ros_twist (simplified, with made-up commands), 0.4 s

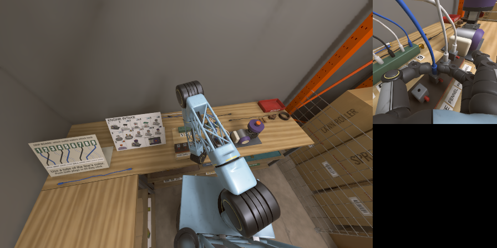R 563 -21 90, 74 -61 -28, -65 -75 -10, 9, tips 0 -19 157, 30 95 177, 0 14 160, -30 94 176. Base. Head 3 53. Camera 14 208 1005, 60 3 -80, 5 -100 0

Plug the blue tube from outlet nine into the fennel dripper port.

twist: {linear: {x: -0.045, y: 0.057, z: 0.011}, angular: {x: 0.00, y: 0.00, z: 0.00}}
gripper: {position: 0.024}
thumb: {thumb_x: 0.000, thumb_y: -0.020, thumb_z: 0.002}
index: {index_x: 0.000, index_y: 0.041, index_z: -0.023}
middle: {middle_x: 0.000, middle_y: 0.027, middle_z: -0.001}
ring: {ring_x: 0.000, ring_y: 0.044, ring_z: -0.023}
cmd_vel: {linear: {x: 0.000, y: 0.000}, angular: {z: 0.000}}
head: {pan: 0.00, tilt: 0.00}
